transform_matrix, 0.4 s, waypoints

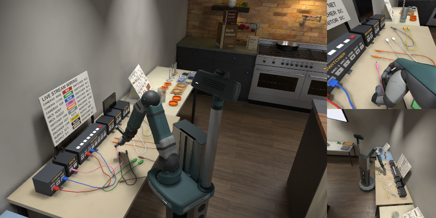R 120 -498 942, 59 -28 -76, -74 -56 -37, 14, tips 18 26 107, 17 68 108, 6 43 74. Base. Camera 752 862 2043, -53 -70 -48, -81 58 3
matrix: 0.320 -0.740 0.591 0.120 -0.778 -0.562 -0.282 -0.498 0.541 -0.369 -0.756 0.942; gripper: 0.014; thumb: 0.018 0.026 0.107; index: 0.017 0.068 0.108; middle: 0.006 0.043 0.074
base: 0.000 0.000 0.000

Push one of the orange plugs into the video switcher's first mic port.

matrix: 0.432 -0.770 0.470 0.025 -0.635 -0.630 -0.447 -0.617 0.640 -0.106 -0.761 0.923; gripper: 0.015
